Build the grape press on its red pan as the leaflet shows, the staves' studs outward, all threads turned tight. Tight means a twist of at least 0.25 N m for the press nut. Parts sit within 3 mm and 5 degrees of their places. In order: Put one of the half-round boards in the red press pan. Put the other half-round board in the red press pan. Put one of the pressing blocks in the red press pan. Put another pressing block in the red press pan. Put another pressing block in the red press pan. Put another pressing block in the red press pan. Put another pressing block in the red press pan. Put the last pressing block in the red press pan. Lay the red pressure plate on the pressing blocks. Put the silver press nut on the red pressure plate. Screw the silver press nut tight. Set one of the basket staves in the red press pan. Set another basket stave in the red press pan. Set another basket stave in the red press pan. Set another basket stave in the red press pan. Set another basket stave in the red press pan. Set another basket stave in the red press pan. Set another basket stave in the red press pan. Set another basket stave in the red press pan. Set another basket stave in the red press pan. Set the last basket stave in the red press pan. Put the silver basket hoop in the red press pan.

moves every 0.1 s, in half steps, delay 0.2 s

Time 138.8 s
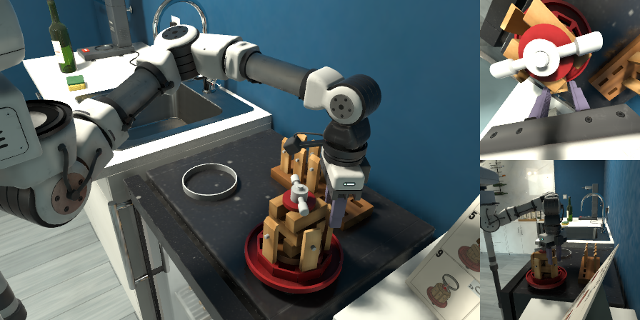C532 R546609374501600500502500600037e473549428

R498430511500540500503
R495436532500562500500
R490452555500578500500
R484478580500586500500
R482496596500590500500
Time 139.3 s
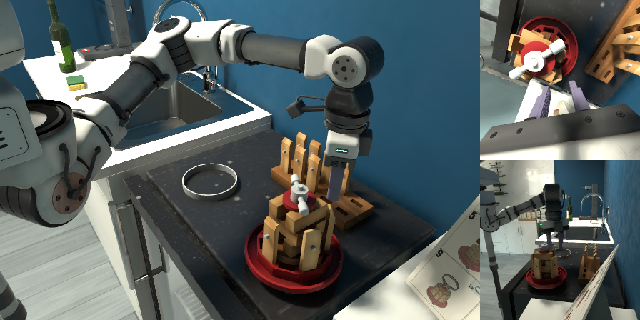C532 R546596376501600500527500596037e471545428

R480508603500590500500
R480510603501590502500
R480510603501590502500e450510520
R480510603502592499500e450502516
R480508603500592500500e452502513
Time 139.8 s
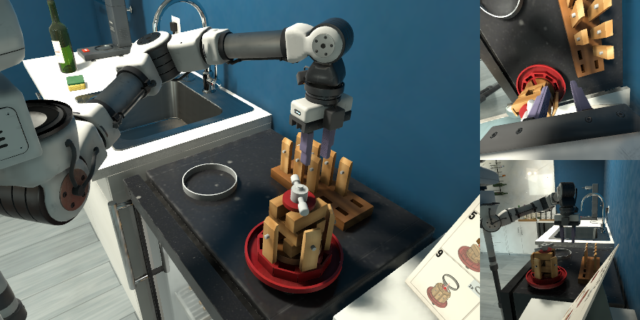C532 R541594402501600499590499543040e459554436

R480510603500590500500e459502511
R481510605500590500500e463504509
R482510602502588499500
R482510592502582499500
R484512580502574499500
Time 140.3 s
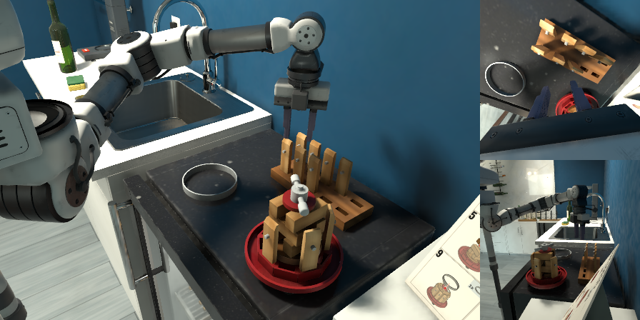C532 R537596426501600499596499473040e448554440

R490518559502562499500
R493524541503548501500
R497526520501532502500
R498524507500518500500
R500514500500508500500
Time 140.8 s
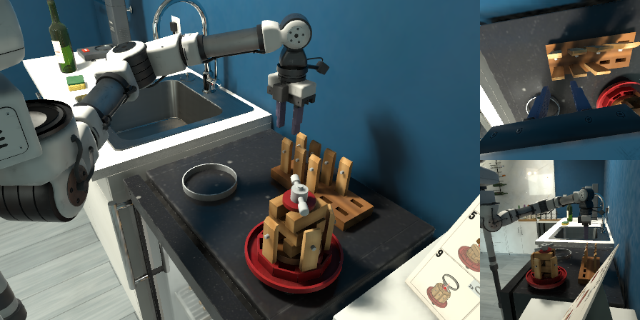C532 R533601445501600500562500421040e444560442

hold
hold
hold
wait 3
R500512500
R500524500
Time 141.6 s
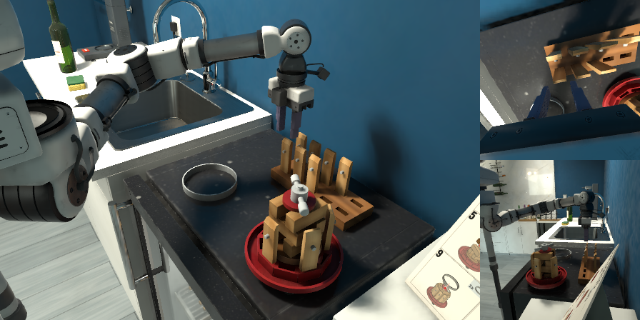C532 R533603446501600500557500418040e443561442

R500538500
R500544500
R500540500
R500526500
hold
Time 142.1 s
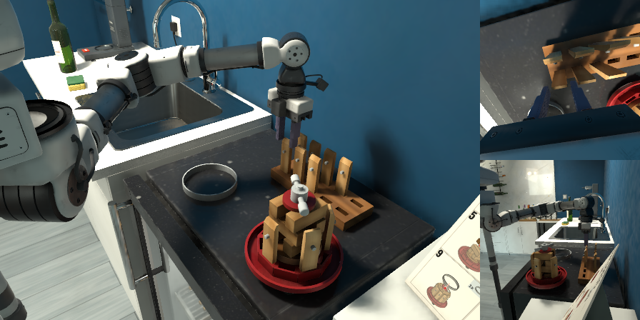C532 R533610446500600500557500418040e443565442

R500504500
hold
R500500500500500500478
hold
hold
hold
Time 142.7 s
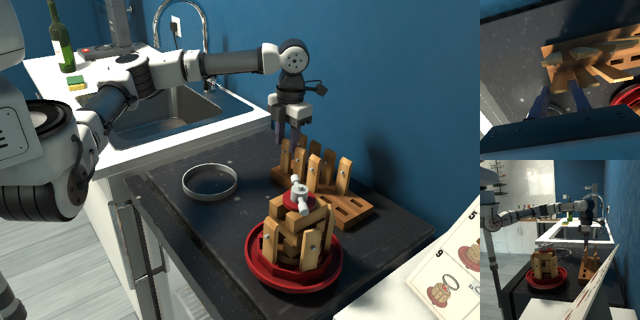C532 R533613446501600500557500418040e443566443

hold
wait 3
R500484500
R500468500500498500500
R500454500500490500500
R499446498500478500500
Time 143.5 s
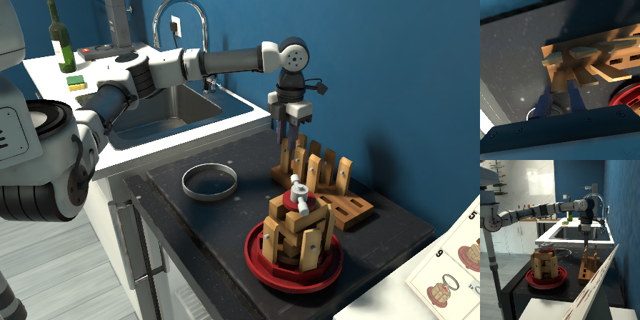C532 R533611446501600500557500418029e443566443

R501432497500458500500
R501424496500438500500e504440488
R500416489500422500500e502422482
R501414485500414500500e501424478
R503418478500412500500
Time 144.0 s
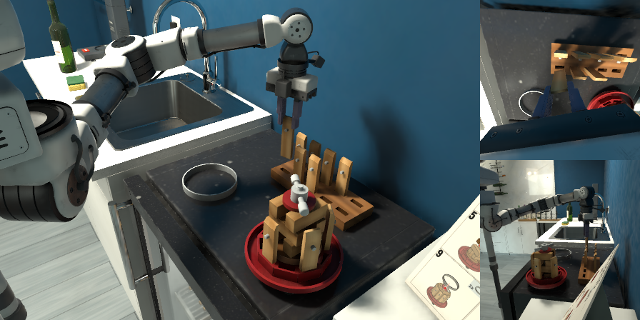C532 R533595445501600500582500443029e444557441

R503426473500410500500
R503434467500410500500e507458483
R503442461500410500500e507466485
R504454454500410500500e506462481
R505462449500410500500
